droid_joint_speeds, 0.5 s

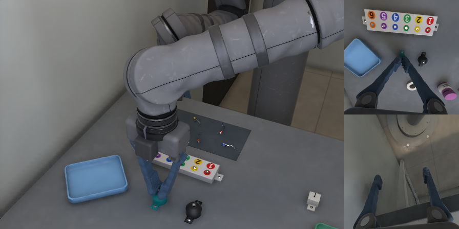R joints -12 -8 -7 122 46 -143 58, 315 -171 692, 0 0 -100, 0 100 0, 124. L joints 85 10 -110 58 -106 82 -147, 638 65 813, 0 0 -100, -15 99 0, 4. Camera 992 384 1371, -61 -49 -63, -63 78 0

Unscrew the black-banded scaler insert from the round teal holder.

[0.00, 0.00, 0.00, 0.00, 0.00, 0.00, 0.00, 0.00, -0.07, 0.02, 0.15, -0.01, -0.18, 0.11, 1.99, 1.00]
